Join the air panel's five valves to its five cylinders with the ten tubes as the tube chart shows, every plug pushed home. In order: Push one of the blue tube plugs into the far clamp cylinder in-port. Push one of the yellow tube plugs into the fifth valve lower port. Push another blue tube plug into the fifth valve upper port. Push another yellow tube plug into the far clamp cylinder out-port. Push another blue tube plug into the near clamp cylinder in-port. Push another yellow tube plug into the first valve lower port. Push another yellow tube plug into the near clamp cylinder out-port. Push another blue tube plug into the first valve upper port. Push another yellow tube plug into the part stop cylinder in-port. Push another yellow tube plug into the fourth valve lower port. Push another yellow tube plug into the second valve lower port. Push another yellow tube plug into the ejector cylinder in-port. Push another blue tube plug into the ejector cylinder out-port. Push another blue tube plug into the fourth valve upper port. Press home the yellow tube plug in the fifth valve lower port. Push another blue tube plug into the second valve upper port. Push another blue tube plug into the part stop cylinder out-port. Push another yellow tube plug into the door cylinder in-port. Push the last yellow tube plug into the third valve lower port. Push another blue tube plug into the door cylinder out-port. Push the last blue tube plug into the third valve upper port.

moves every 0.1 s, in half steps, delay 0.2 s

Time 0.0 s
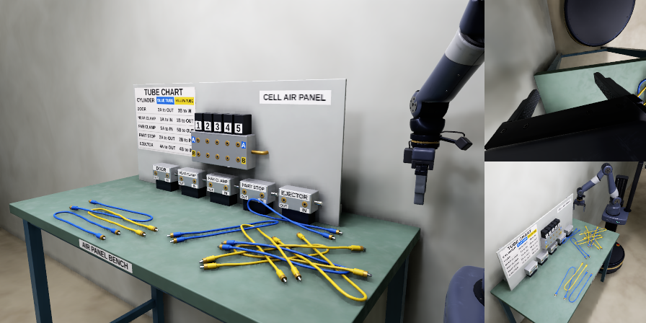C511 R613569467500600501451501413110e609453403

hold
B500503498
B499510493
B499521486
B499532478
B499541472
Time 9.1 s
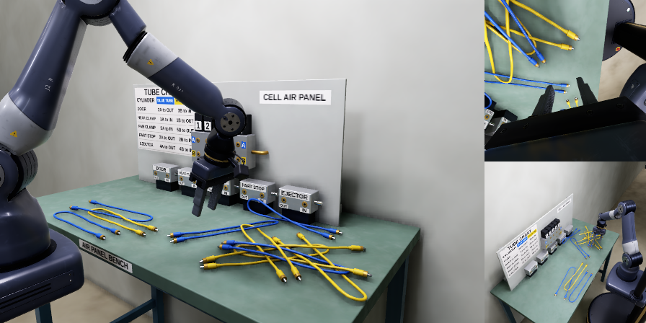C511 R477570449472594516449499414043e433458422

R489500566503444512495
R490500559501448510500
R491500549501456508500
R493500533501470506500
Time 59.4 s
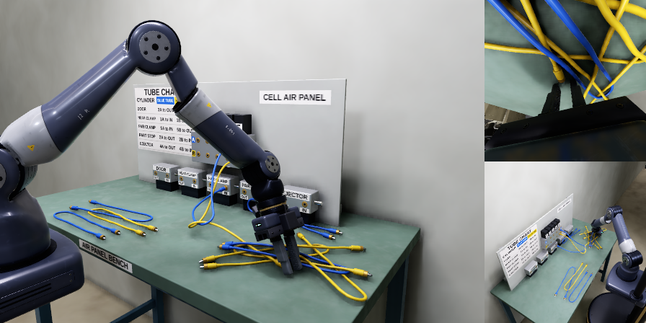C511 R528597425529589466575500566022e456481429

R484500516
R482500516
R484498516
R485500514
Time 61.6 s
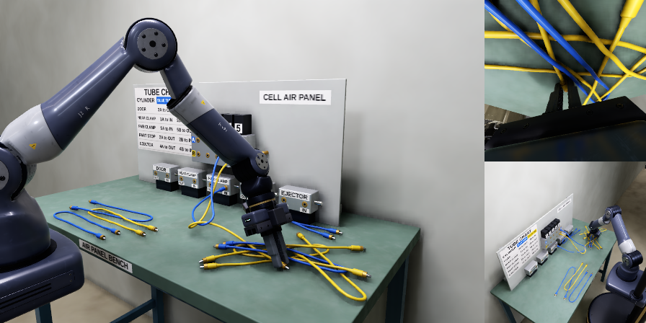C511 R522597431530589467575500567012e453479433

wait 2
R498488498
R498474498
R498452498
R500434500
R498416500
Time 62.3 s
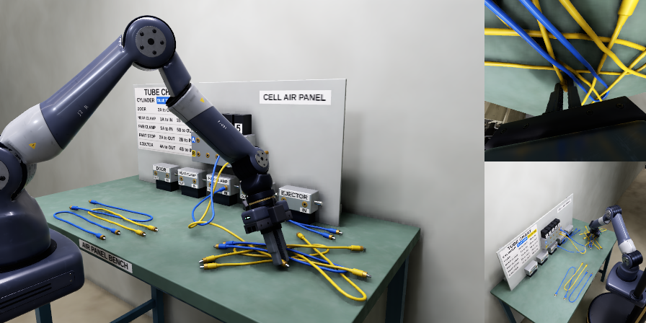C511 R522595431530589466575500567012e452478433

R498406500
R498400502
R497398506500498500500
R490400517500490500500
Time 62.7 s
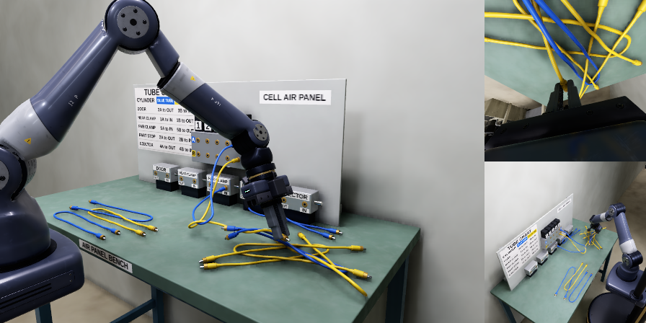C511 R522578431530589467575500567012e445469430

R483404530500482500500
R471410549500472500500
R461420569498462498500
R453436584498452498500
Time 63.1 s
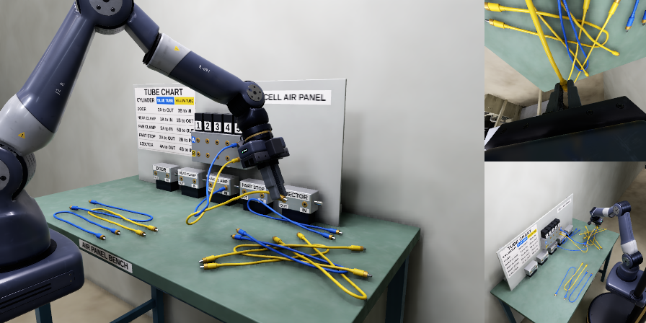C511 R520556435532589469569500572012e433460427

R448452594500446498500
R444468599502444498500
R441480605500442498500
R439490607500440498500
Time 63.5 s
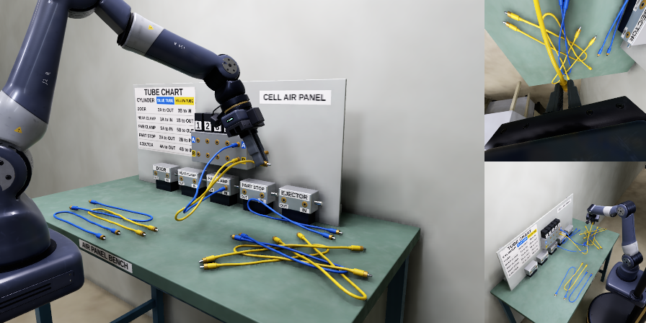C511 R511542453543588481541500591012e419453427

R439496607502440500500
R439500605502440500500
R439504603502440498500
R435508606502440498500
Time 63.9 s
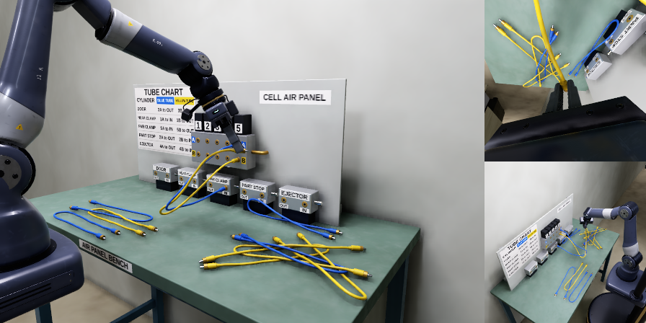C511 R498539477548588501498500600012e410450428

R435508608502440500500
R437510603502442500500
R438516601504444500500
R440530597504452500500
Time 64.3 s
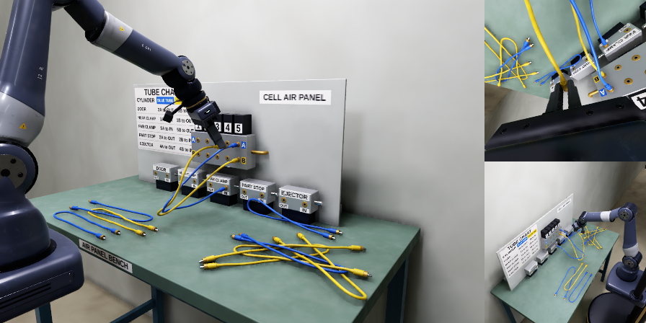C511 R484540500545587522455501589012e407450432

R445546586502462500500
R452568578502474500500
R459584567502486500500
R468594558
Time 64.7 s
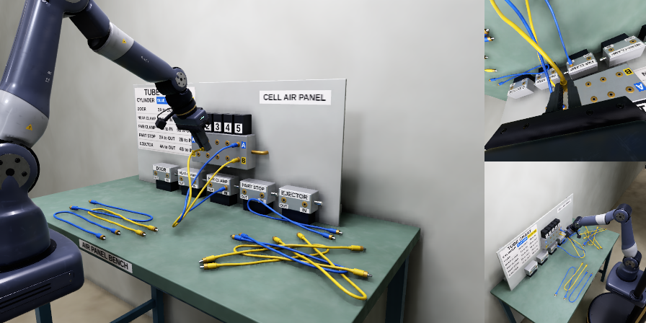C511 R471546521535586537426500567012e408452440

R475594551500498500500
R487588544
R498576538
R509560529
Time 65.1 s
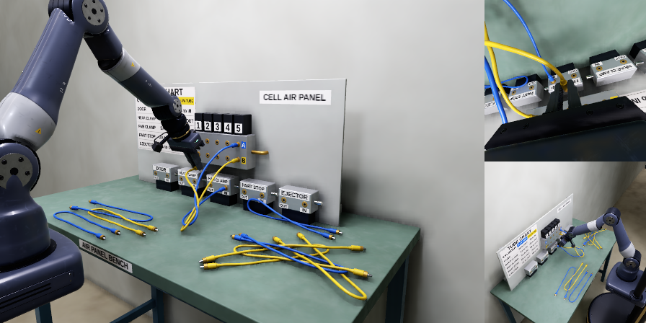C511 R464565535532586540422501562012e412461454

R514544521
R513528513
R509516507
R502508502
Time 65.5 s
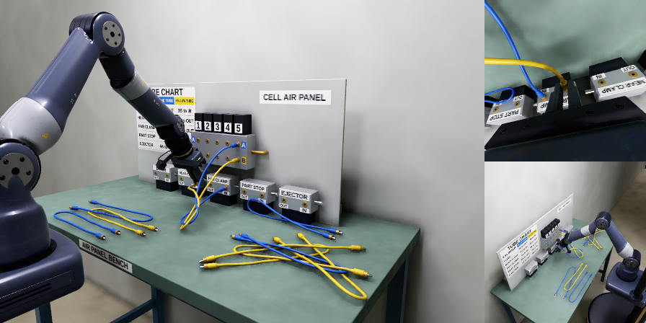C511 R465579542532586540422500562012e416470465

R500500500502500500500
hold
hold
hold
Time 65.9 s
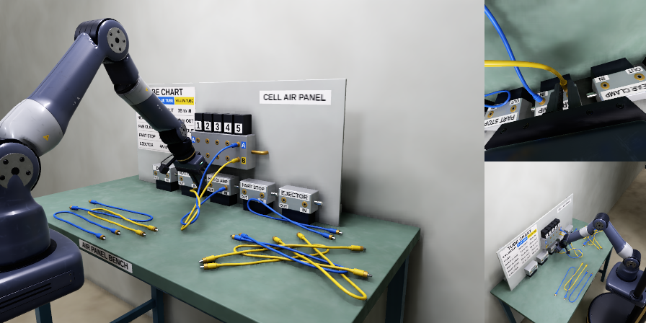C511 R466582543532586540422500562012e417472466

hold
hold
R502496496
hold
R500498498
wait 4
